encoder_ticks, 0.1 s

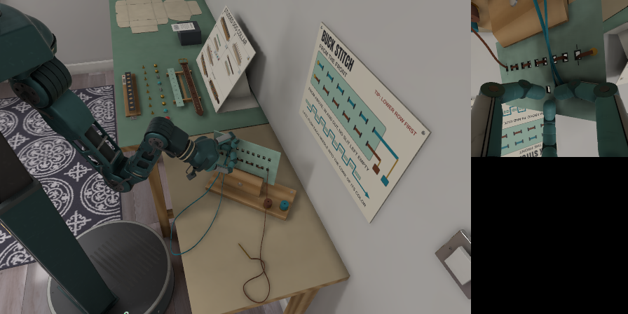R joints 67 18 135 6 -103 -79, 363 -382 190, 88 -28 -37, 45 69 56, 15, tips 0 -16 136, 14 8 136, -14 8 137. Torso joints 579. Base. Camera -194 -753 889, 56 37 -74, 59 -81 4
2815,2253,3579,2117,875,1146,15,0,-16,136,14,8,136,-14,8,137,579,0,0,2048

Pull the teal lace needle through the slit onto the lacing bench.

2823,2249,3580,2123,878,1143,16,0,-16,137,15,9,137,-14,8,137,579,0,0,2048
